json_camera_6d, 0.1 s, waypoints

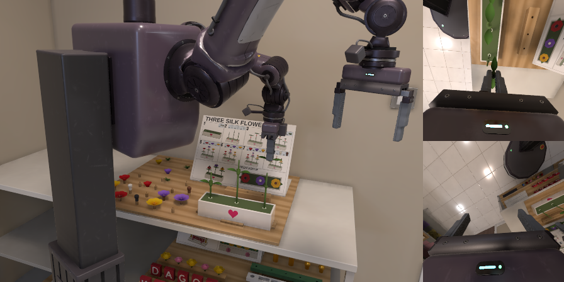R 308 -26 682, -3 96 29, -70 -23 68, 110. L 193 50 1127, -3 96 29, 35 -26 90, 8. Base. Camera 622, 3 -96 -29
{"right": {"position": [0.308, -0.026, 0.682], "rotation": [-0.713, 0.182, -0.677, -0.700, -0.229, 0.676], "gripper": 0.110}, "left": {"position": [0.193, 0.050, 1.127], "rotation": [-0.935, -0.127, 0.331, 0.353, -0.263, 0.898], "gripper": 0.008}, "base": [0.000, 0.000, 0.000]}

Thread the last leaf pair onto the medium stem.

{"right": {"position": [0.308, -0.026, 0.682], "rotation": [-0.713, 0.183, -0.677, -0.700, -0.228, 0.677], "gripper": 0.110}, "left": {"position": [0.186, 0.078, 1.120], "rotation": [-0.931, -0.127, 0.343, 0.365, -0.261, 0.894], "gripper": 0.005}, "base": [0.000, 0.000, 0.001]}
